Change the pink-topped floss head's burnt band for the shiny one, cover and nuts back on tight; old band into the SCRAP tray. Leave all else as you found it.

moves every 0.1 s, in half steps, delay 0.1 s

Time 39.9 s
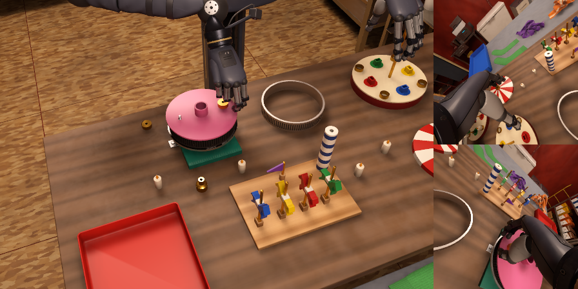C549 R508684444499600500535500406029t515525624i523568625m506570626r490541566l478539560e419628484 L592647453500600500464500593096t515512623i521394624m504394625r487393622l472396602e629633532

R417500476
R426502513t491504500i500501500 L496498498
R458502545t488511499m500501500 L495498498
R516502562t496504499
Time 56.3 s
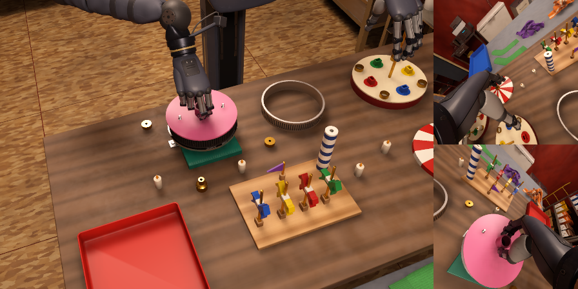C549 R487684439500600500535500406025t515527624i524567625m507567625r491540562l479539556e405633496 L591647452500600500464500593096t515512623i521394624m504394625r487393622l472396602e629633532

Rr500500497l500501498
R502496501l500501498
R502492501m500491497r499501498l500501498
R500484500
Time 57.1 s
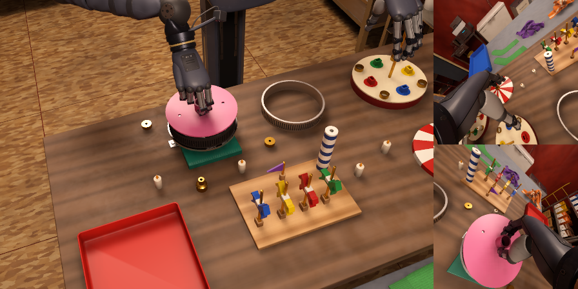C549 R487679439500600500535500406025t515526624i524567625m506567626r490541557l478541551e405632496 L591647452500600500464500593096t515512623i521394624m504394625r487393622l472396602e629633532

R437486485t502522493
R411494478m499489496
R397500475
R393504474
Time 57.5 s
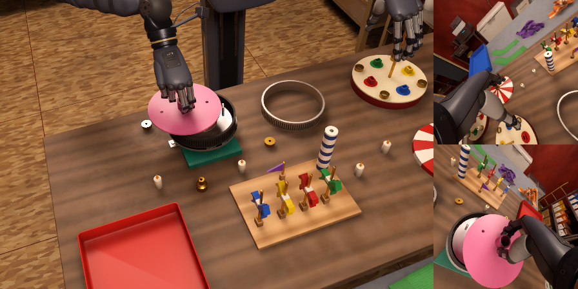C549 R474676436500600500535500406025t516526624i524567625m507566625r490543556l478542551e399636503 L591647452500600500464500593096t515512623i521394624m504394625r487393622l472396602e629633532

R393506474
R397514475
R403528476
R411546478
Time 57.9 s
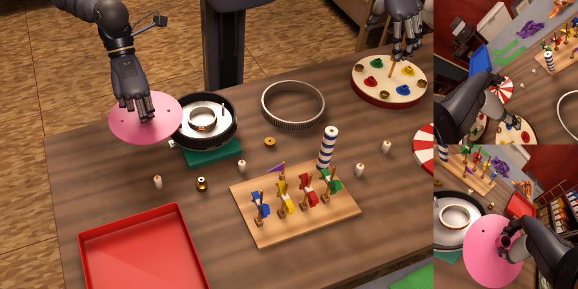C549 R451678430500600500535500406025t516526624i524567625m506566625r490543556l478542551e392643514 L591647452500600500464500593096t515512623i521394624m504394625r487393622l472396602e629633532

R423566481
R433578483
R440582486
R452568489t500522493
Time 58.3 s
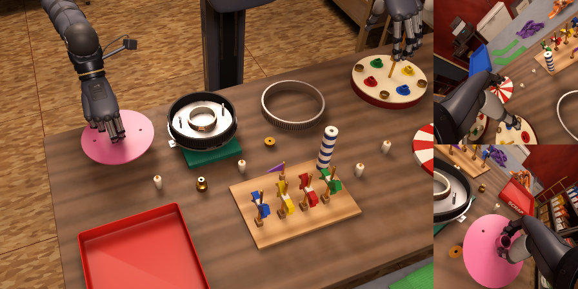C549 R434692426500600500535501406025t516526624i524567625m506566625r490543556l478542551e390646520 L591647452500600500464500593096t515512623i521394624m504394625r487393622l472396602e629633532

R468548494
R482526496t500511497i499494498m500495498
R494510499t501500500i500501500m500499500
Rt501499500i500502500m500501500
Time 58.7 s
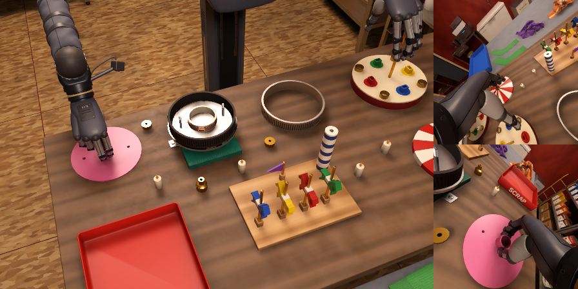C549 R426703424500600500535500406025t515526624i524567625m506566625r490543556l478542551e389646520 L591647452500600500464500593096t515512623i521394624m504394625r487393622l472396602e629633532

Rt501498500i500503500m500503500
Rt500497500i500504500m500504500
Rt500493500i500507500m500509500r500499502l500499501
Rt499493500i500507500m500508500r500499504l501497503
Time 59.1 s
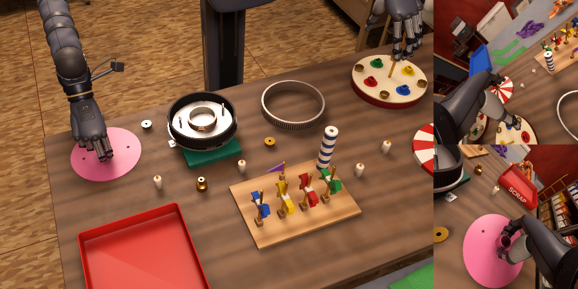C549 R426703424500600500535500406031t516523624i524570625m506569626r490543556l478542551e389646520 L591647452500600500464500593096t515512623i521394624m504394625r487393622l472396602e629633532

Rl500499504
Rr500499506l500499503
Rl500501504
Rr500499505l501499504
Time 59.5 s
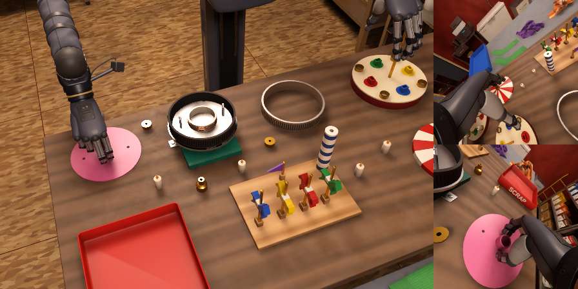C549 R426703424500600500535500406045t515517624i524577625m506577626r490541561l478540555e389646520 L591647452500600500464500593096t515512623i521394624m504394625r487393622l472396602e629633532

Rr500500502l501499504
Rr500500502
hold
hold
R500490500
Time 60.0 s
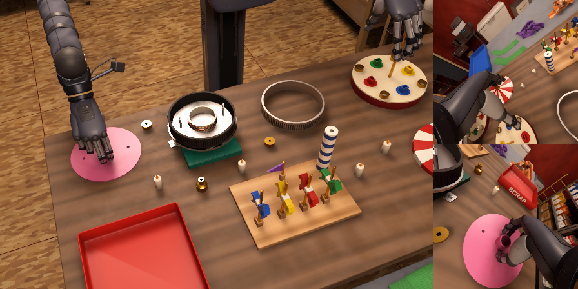C549 R426703424500600500535500406046t515516624i524577625m506577626r490541566l479539559e389646520 L591647452500600500464500593096t515512623i521394624m504394625r487393622l472396602e629633532

R502478501t500504500i500496500m500495500
R506462505498498499500t500512500i500488500m500488500
R515452511496494498500i500488500
R536448523493488497500t500503500i500499500m500498499
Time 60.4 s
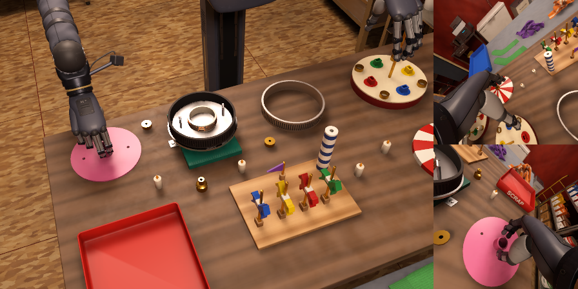C549 R427698425500600499536499407031t515523624i524570625m506569626r490541566l479539559e389646521 L591647452500600500464500593096t515512623i521394624m504394625r487393622l472396602e629633532

R556450536489480495500t501510498i499496499m500495498r500500498l500501498
R571456547486476492500t500499500i500499500m500499500r500499500l500501500
R577460552484472491500t500507498i499493499m500494499r500500499l500500499
R581466554483472488500t499499501i500499501m500500501r500500501l500500501
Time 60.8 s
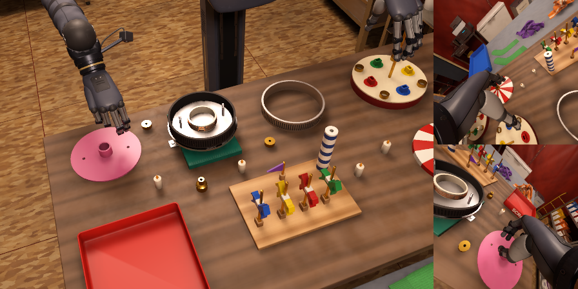C549 R440688432505599491549489413021t516529624i524566625m506565625r490540565l479540559e387648526 L591647452500600500464500593096t515512623i521394624m504394625r487393622l472396602e629633532

R583470555484470486500t500505499i500498499m500498499r500501500e496516524
R583476555486470487500t500498502i500501501m500502501r500500501e495514520
R584480553486470487500t500498501i500501500e499514513
R578490551487472485500e500508509
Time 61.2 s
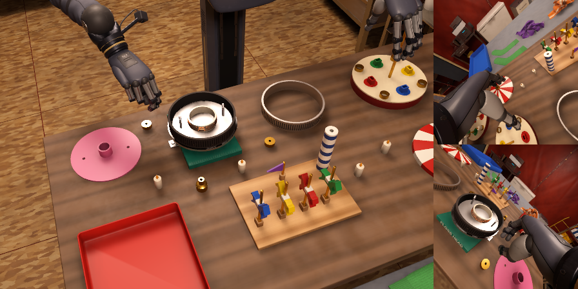C549 R458681443516597481565475428018t515531624i523564625m506564625r490540566l478540559e386650532 L591647452500600500464500593096t515512623i521394624m504394625r487393622l472396602e629633532

R566498543489476486500e499504508
R545518531493484490500
R526530516496492494500
R510538507499496497500
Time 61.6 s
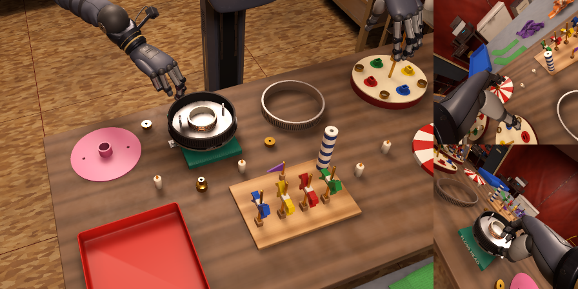C549 R471683451527594477572465441021t515529625i523565625m506565625r490540566l478540559e386652533 L591647452500600500464500593096t515512623i521394624m504394625r487393622l472396602e629633532

R502540501
R500532500
R500520500
R500510500
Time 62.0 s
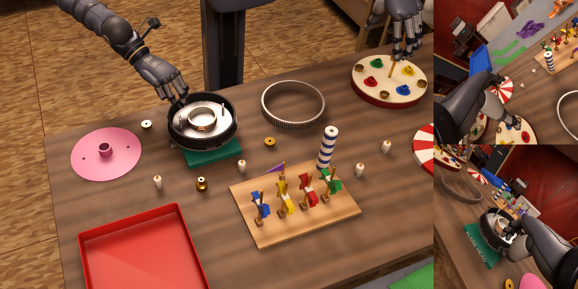C549 R471690452528593477573464442021t515529625i523565625m506565625r490540566l478540559e386651534 L591647452500600500464500593096t515512623i521394624m504394625r487393622l472396602e629633532

hold
R500500500
hold
Rt500505500i500496500m500496500
Rt500506500m500495500
Rt500506500i500495500m500495500
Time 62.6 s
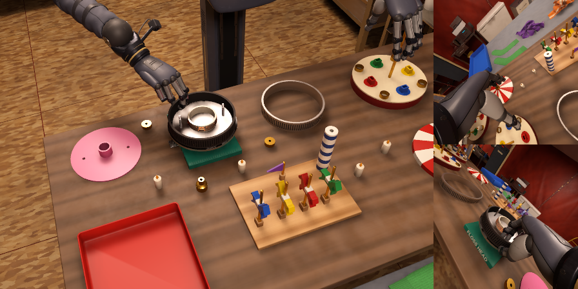C549 R471691452528593477573464442017t515531625i523563625m506563626r490540566l478540559e386651533 L591647452500600500464500593096t515512623i521394624m504394625r487393622l472396602e629633532

Rt500505500i500495500m500495500
Rt500505500i500495500m500495500
Rt500500499i500495500m500495500
Rt500499500i500495500m500494500
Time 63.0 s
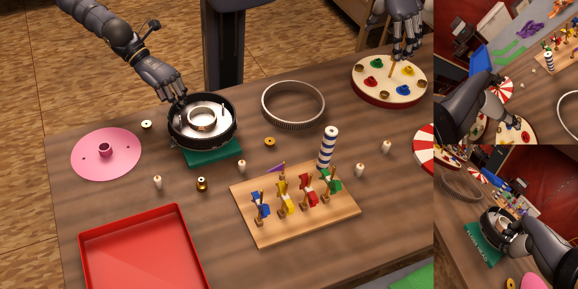C549 R471691452528593477573464442005t515537625i523557625m506557626r490540566l478540559e386651533 L591647452500600500464500593096t515512623i521394624m504394625r487393622l472396602e629633532

Rt500501500i500498500m500499500
Rt502523492i498492496m499492495r500500499l501500499
Rt505541478i496484491m499484489r500500497l501500497
Rt509550465i495476486m498476483
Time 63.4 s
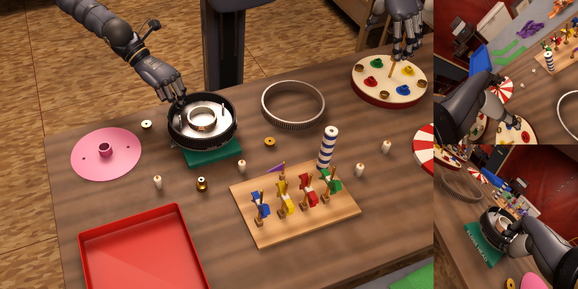C549 R471691452528593477573464442001t515538624i523555625m506555625r490540566l479540559e386651533 L591647452500600500464500593096t515512623i521394624m504394625r487393622l472396602e629633532

Rt509547467r500500497
Ri497475486r500500497l500500498
Rt509545468l500500498
Rr500500497l500500498
Rr500500497l500501498
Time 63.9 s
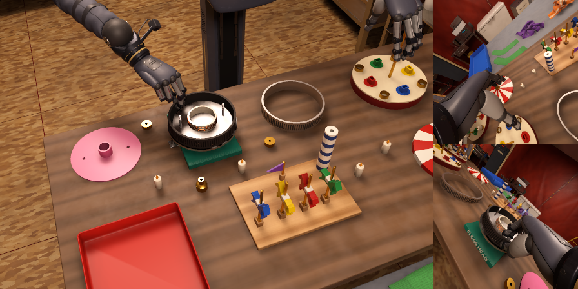C549 R471691452528593478573464442000t515541623i523555625m506555625r490540561l479540555e386651533 L591647452500600500464500593096t515512623i521394624m504394625r487393622l472396602e629633532

R502492501
R502482501r500501497l500501498
R500462500
R499448497
